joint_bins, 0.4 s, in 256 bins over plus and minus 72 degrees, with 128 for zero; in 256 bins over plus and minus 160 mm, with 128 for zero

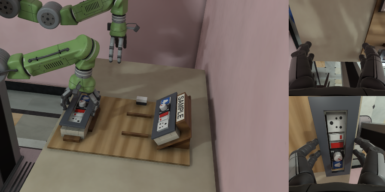R joints -13 -42 86 65 116 155 -52, 373 -121 75, -12 0 -99, -99 0 12, 90, tips 18 -53 147, 18 53 147, -18 54 147, -18 -52 146. L joints 3 -30 95 51 112 157 -161, 454 219 150, 0 0 -100, 0 -100 0, 126, tips 18 74 147, 18 -74 147, -18 -74 147, -18 74 147. Torso joints 677. Base. Camera 677 -1062 805, -6 82 -56, 99 11 6

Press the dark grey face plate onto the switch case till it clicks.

127 127 122 136 131 124 133 153 128 128 128 128 128 128 128 128 128 128 128 128 128 128 128 128 128 128 128 255 128 128 128 128 128 128 128 128 128 128 128 128 128 128 128 128
